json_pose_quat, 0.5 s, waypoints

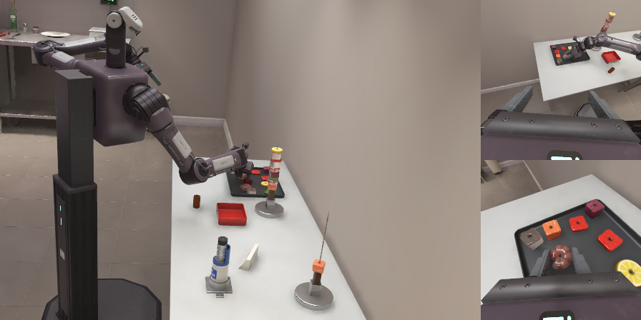R 665 -76 22, 58 43 -69, 60 -80 0, 43. L 397 310 374, 47 -57 -67, -78 -63 0, 110. Base. Camera -775 -1714 950, 61 70 -37, 78 -62 10
{"right": {"position": [0.665, -0.076, 0.022], "rotation": [0.123, -0.874, -0.288, -0.372], "gripper": 0.043}, "left": {"position": [0.397, 0.310, 0.374], "rotation": [0.173, 0.825, -0.392, 0.367], "gripper": 0.110}, "base": [0.000, 0.000, 0.000]}

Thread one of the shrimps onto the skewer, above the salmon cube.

{"right": {"position": [0.664, -0.078, 0.037], "rotation": [0.123, -0.874, -0.289, -0.372], "gripper": 0.039}, "left": {"rotation": [0.173, 0.825, -0.393, 0.367]}}
